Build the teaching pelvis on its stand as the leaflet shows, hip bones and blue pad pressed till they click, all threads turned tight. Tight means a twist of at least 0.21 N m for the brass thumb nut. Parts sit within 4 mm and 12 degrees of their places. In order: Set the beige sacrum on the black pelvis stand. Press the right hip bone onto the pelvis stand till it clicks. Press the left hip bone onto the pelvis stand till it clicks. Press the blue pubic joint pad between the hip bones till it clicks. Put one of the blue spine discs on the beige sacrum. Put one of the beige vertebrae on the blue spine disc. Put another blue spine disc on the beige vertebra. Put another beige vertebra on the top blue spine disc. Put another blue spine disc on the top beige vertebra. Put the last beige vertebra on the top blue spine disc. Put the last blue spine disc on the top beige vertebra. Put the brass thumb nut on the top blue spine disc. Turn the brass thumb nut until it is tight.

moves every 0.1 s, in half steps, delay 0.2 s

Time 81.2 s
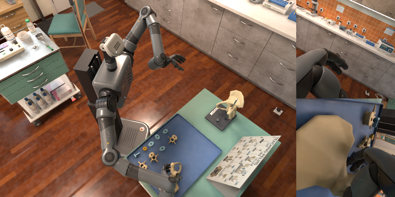C555 R530831334570553547431537562080t517499624i528595625m506595625r483595621e441769340 L550758498585550482479500402072t517498623i528409624m506410625r483409621e493701559

Rm500495500
Rt500503500i499494500m500495500r500495500
Rt500503500i499494500m500495500r500495500
Rt500503500m500495500r500495500
Rt500503500i499495500m500495500r500495500
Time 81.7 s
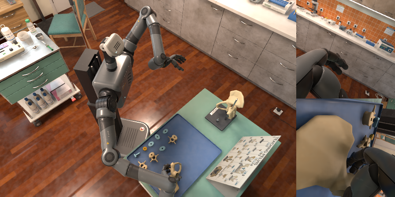C555 R530831334570553547431537562069t517503624i527588625m506589625r484589621e441770340 L551758498585550482479500402072t517498623i528409624m506410625r483409621e493701559

Rt500503500i500495500m500495500r500495500
Rt500503500i500495500m500495500r500495500
Rt500499500i500495500m500495500r500500499
Ri500495500m500495500r500501500
Ri500495500m500495500
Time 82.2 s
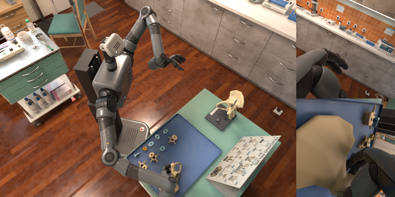C555 R530831334570553547431537562058t517506624i527580625m506581625r484583621e441770340 L551758498585550482479500402072t517498623i528409624m506410625r483409621e493701559

Ri500495500m500495500
Ri500495500m500495500
Ri500495500m500495500
Ri500495500m500501500
Ri500495500m500501500
